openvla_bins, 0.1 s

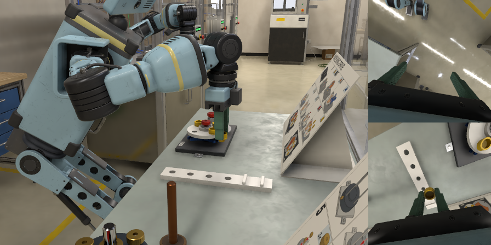R 93 25 877, 3 95 32, 40 -30 86, 26. L 13 -271 1578, 1 95 33, -6 -33 94, 110. Base. Camera 422, -1 -95 -32

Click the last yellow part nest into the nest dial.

123 122 143 127 116 124 36 128 128 128 128 128 128 255 128 128 128
